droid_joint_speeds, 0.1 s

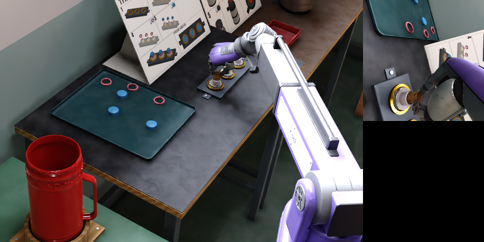R joints 68 87 194 37 -63 -98, 427 -663 69, 8 -39 -92, 98 22 -1, 0, tips 15 32 122, 16 62 122, 6 33 74, -8 29 67, -17 31 59. Torso joints 645. Base. Camera 246 951 1200, 13 -76 -64, -96 -25 10

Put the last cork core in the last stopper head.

[0.00, -0.03, 0.001, 0.01, 0.02, -0.02, 1.00, 0.000, 0.000, 0.000, 0.000, 0.000, 0.000, 0.000, 0.000, 0.000, 0.000, 0.000, 0.000, 0.000, 0.000, 0.000, 0.000, 0.000, 0.000, 0.00]
